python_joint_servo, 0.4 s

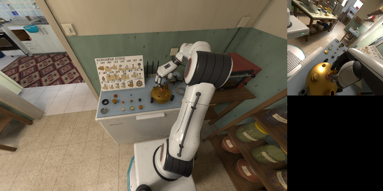R joints 23 25 88 -2 106 -159, 560 -91 160, -1 0 -100, -9 100 0, 13, tips 22 49 176, 33 84 178, 9 82 178, -14 61 79, -31 59 72. Torso joints 495. Base. Head -8 50. Camera 18 145 708, 64 -9 -77, -14 -99 0
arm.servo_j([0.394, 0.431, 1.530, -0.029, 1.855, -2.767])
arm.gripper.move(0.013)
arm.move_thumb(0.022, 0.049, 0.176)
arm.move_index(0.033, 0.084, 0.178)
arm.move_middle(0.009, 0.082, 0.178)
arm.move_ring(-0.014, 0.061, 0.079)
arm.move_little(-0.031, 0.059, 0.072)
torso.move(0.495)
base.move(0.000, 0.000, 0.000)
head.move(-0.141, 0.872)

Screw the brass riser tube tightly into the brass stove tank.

arm.servo_j([0.392, 0.438, 1.540, -0.018, 1.833, -2.764])
arm.gripper.move(0.000)
arm.move_thumb(0.023, 0.060, 0.173)
arm.move_index(0.032, 0.079, 0.176)
arm.move_middle(0.009, 0.078, 0.176)
arm.move_ring(-0.014, 0.062, 0.079)
arm.move_little(-0.030, 0.059, 0.073)
